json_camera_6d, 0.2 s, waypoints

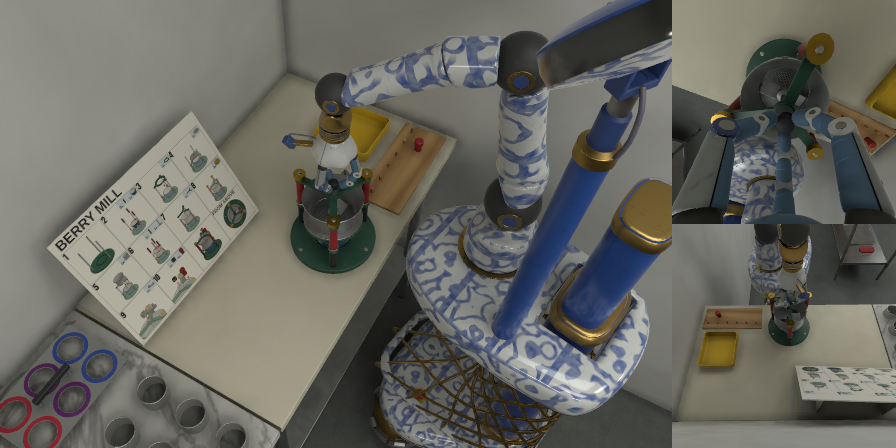R -6 -88 1302, -2 57 82, 58 -66 48, 21, tips 0 -17 146, 17 10 146, -16 9 146. Base. Camera 1222, 1 -58 -82
{"arm": {"position": [-0.006, -0.088, 1.302], "rotation": [-0.816, -0.482, 0.318, 0.577, -0.663, 0.476], "gripper": 0.021, "thumb": [0.000, -0.017, 0.146], "index": [0.017, 0.010, 0.146], "middle": [-0.016, 0.009, 0.146]}, "base": [0.000, 0.000, 0.000]}

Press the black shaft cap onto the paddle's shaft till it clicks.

{"arm": {"position": [-0.006, -0.089, 1.302], "rotation": [-0.816, -0.482, 0.318, 0.577, -0.663, 0.476], "gripper": 0.032, "thumb": [0.000, -0.025, 0.146], "index": [0.023, 0.014, 0.146], "middle": [-0.022, 0.013, 0.146]}, "base": [0.000, 0.000, 0.000]}
